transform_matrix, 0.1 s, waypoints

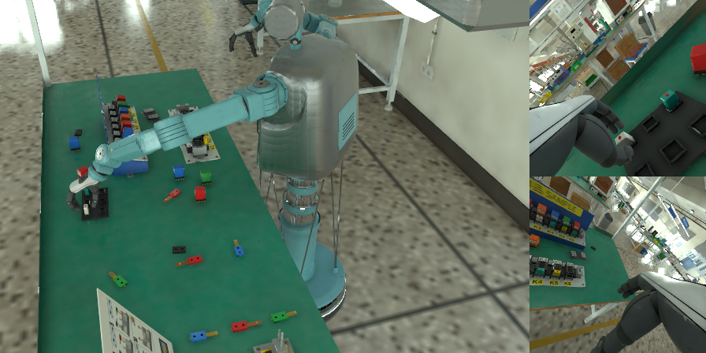R 441 -320 1076, 0 0 -100, 100 0 0, 96, tips 15 -11 123, 21 104 124, 4 105 125. L 550 581 832, 0 0 -100, -75 -66 0, 33, tips 15 -23 124, 21 -71 125, 4 -72 125. Base. Camera -593 1570 1993, 35 -73 -59, -89 -45 3
right matrix: 0.001 1.000 -0.001 0.441 1.000 -0.001 -0.001 -0.320 -0.001 -0.001 -1.000 1.076; gripper: 0.096; thumb: 0.015 -0.011 0.123; index: 0.021 0.104 0.124; middle: 0.004 0.105 0.125
left matrix: 0.665 -0.747 0.002 0.550 -0.747 -0.665 -0.002 0.581 0.003 0.000 -1.000 0.832; gripper: 0.033; thumb: 0.015 -0.023 0.124; index: 0.021 -0.071 0.125; middle: 0.004 -0.072 0.125
base: 0.000 0.000 0.000

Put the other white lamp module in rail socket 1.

right matrix: -0.006 1.000 -0.009 0.442 1.000 0.006 0.000 -0.320 0.000 -0.009 -1.000 1.076; thumb: 0.015 -0.012 0.123; middle: 0.004 0.106 0.125
left gripper: 0.032; thumb: 0.015 -0.025 0.124; index: 0.021 -0.068 0.125; middle: 0.004 -0.070 0.125
